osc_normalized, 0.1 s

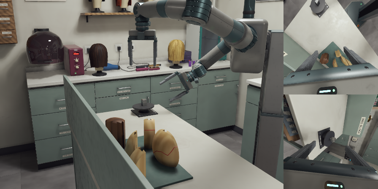R 518 36 140, 77 39 -50, 45 23 86, 128. L 547 423 393, 0 -1 -100, -99 -13 0, 111. Base. Camera 94 1742 635, 32 -91 -28, -94 -33 -1

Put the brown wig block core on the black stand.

[0.000, 0.000, 0.000, 0.000, 0.000, 0.000, -1.00, 0.017, 0.056, -0.042, 0.001, 0.000, 0.106, -0.73, 0.000, 0.000, 0.000]
